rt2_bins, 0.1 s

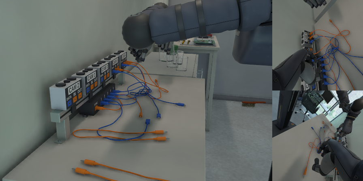R 418 -374 155, 10 2 -99, -17 99 0, 10, tips 18 29 106, 18 64 107, 6 43 73, -10 40 65, -21 39 59. L 489 -82 168, 25 31 -92, -52 84 15, 9, tips 17 -30 106, 18 -64 108, 6 -43 74, -10 -40 66, -22 -39 60. Base. Camera 198 952 397, 26 -91 -31, -96 -28 1

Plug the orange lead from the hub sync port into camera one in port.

0 128 144 128 130 120 135 223 128 128 128 128 128 128 128 128 128 128 128 128 128 128 128 123 140 126 119 134 149 231 128 128 128 128 128 128 128 128 128 128 128 128 128 128 128 128 128 128
